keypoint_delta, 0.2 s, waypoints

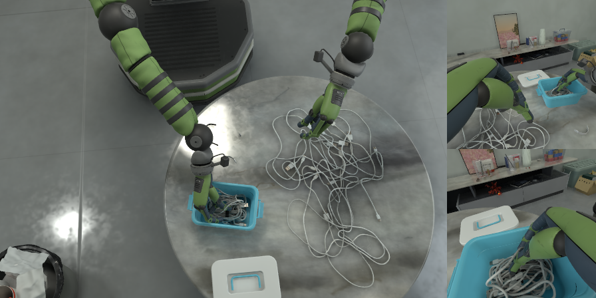R -33 1249 278, 49 81 -32, -54 0 -84, 12, tips 16 21 147, 15 63 144, 6 32 80. L 190 1078 473, -48 85 -20, 0 23 97, 8, tips 17 -25 146, 15 -63 144, 6 -34 82. Camera 1777, -3 93 36, 100 3 0

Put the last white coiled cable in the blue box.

R500500500502500504497500496t498499500i501500500m500501501 L500500500500499496500501504t498506498i500500500m500499501
